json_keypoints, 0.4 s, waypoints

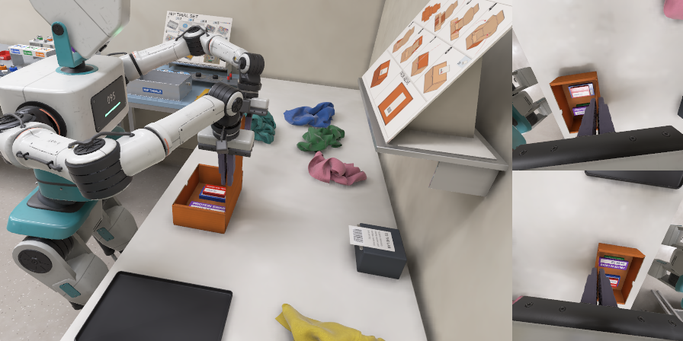R 486 -106 174, 2 24 -97, -99 11 1, 5. L 507 74 174, -4 -24 -97, 99 -12 -1, 6. Base. Camera 568 -882 695, -1 85 -53, 100 6 8
{"right": {"points": [483.5, -134.9, 290.6, 498.2, -107.1, 174.1, 473.0, -104.3, 174.4]}, "left": {"points": [511.8, 102.6, 290.1, 520.2, 72.8, 173.4, 494.0, 76.0, 173.7]}, "base": [0.0, 0.0, 0.000]}

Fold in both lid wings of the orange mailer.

{"right": {"points": [497.0, -113.6, 290.7, 509.4, -86.1, 174.2, 489.5, -83.7, 174.3]}, "left": {"points": [521.4, 113.4, 290.0, 526.4, 83.7, 173.4, 506.6, 86.1, 173.7]}, "base": [-0.3, 0.0, 0.000]}
